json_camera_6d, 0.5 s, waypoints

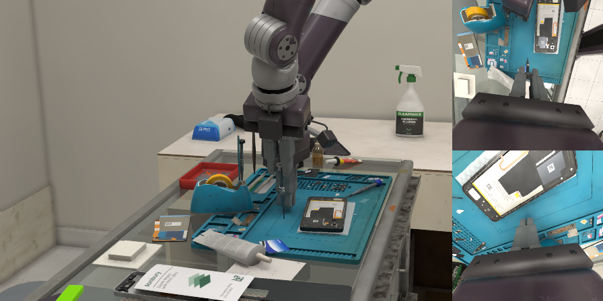R 112 90 1402, 0 96 27, -53 23 -82, 2. L 87 23 1215, 9 82 57, 94 12 -33, 14. Base. Camera 486, -3 -96 -26
{"right": {"position": [0.112, 0.090, 1.402], "rotation": [0.850, 0.141, -0.507, -0.526, 0.235, -0.817], "gripper": 0.002}, "left": {"position": [0.087, 0.023, 1.215], "rotation": [0.339, -0.563, 0.754, 0.936, 0.123, -0.330], "gripper": 0.014}, "base": [0.000, 0.000, 0.000]}

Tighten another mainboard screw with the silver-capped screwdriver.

{"right": {"position": [0.109, 0.095, 1.394], "rotation": [0.983, -0.058, 0.175, 0.184, 0.256, -0.949], "gripper": 0.006}, "left": {"position": [0.087, 0.023, 1.215], "rotation": [0.339, -0.563, 0.754, 0.936, 0.123, -0.330], "gripper": 0.000}, "base": [0.000, 0.000, 0.000]}
